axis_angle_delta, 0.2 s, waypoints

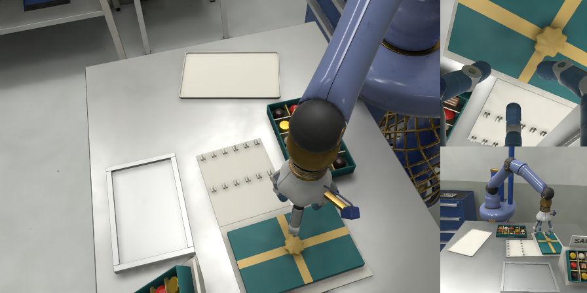R 435 423 976, 0 -1 -100, 99 11 0, 54, tips 0 -35 147, 30 17 147, -30 17 147. Camera 581 743 1657, -2 -58 -82, -99 12 -6

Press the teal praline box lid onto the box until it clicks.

position: 1.0 3.4 0.0; rotation: 0.80 -0.38 -0.46 0.6; gripper: 5.4; thumb: 0.0 0.0 0.0; index: 0.0 0.0 0.0; middle: 0.0 0.0 0.0
